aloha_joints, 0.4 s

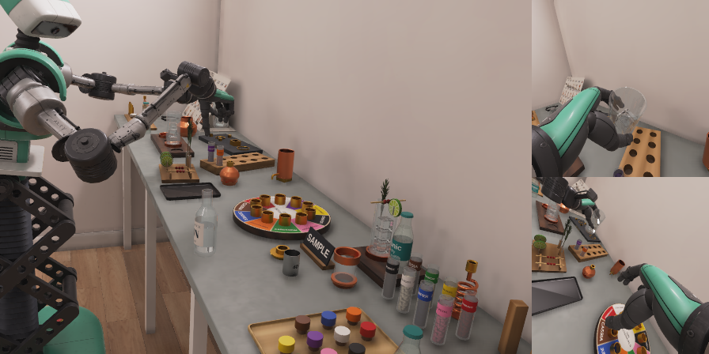R joints 52 56 -21 108 84 -71 -10, 541 -212 266, 18 22 -96, 70 66 28, 74, tips 15 2 124, 24 91 126, 7 91 126, -10 40 66, -21 39 59. L joints 76 41 -73 101 -1 -86 117, 676 202 235, 74 0 -67, -46 -73 -50, 53, tips 15 -13 124, 23 -81 125, 6 -81 125, -10 -43 56, -22 -42 51. Torso joints 239. Base. Camera 140 -1578 568, 37 88 -30, 93 -36 7
[1.333, 0.720, -1.265, 1.767, -0.011, -1.494, 2.034, 0.55, 0.015, -0.013, 0.124, 0.023, -0.081, 0.125, 0.006, -0.081, 0.125, -0.010, -0.043, 0.056, -0.022, -0.042, 0.051, 0.903, 0.970, -0.360, 1.878, 1.463, -1.236, -0.167, 0.77, 0.015, 0.002, 0.124, 0.024, 0.091, 0.126, 0.007, 0.091, 0.126, -0.010, 0.040, 0.066, -0.021, 0.039, 0.059, 0.239, 0.000, 0.000, 0.000]

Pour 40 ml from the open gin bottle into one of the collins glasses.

[1.308, 0.843, -1.179, 1.715, 0.049, -1.512, 2.125, 0.40, 0.017, -0.045, 0.117, 0.023, -0.067, 0.124, 0.006, -0.066, 0.121, -0.011, -0.043, 0.055, -0.022, -0.042, 0.050, 0.896, 1.117, -0.322, 1.792, 1.521, -1.377, -0.228, 0.77, 0.015, 0.002, 0.124, 0.024, 0.091, 0.126, 0.007, 0.092, 0.126, -0.010, 0.040, 0.066, -0.021, 0.039, 0.059, 0.238, 0.000, 0.000, 0.000]
